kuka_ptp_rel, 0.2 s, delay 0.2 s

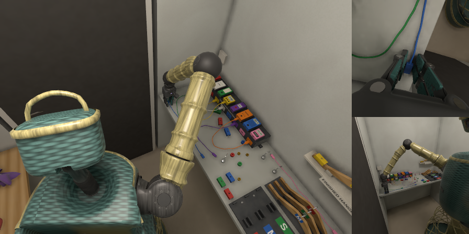R joints 122 20 18 92 -43 -40 3, 803 -249 18, -1 0 -100, -44 90 0, 23. Torso joints 669. Base. Camera -158 -211 1180, 58 -6 -81, -2 -100 6

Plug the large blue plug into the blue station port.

PTP_REL {A1 -0.02, A2 -0.03, A3 -0.12, A4 0.00, A5 0.11, A6 0.26, A7 0.40}
GRIP(13.1)
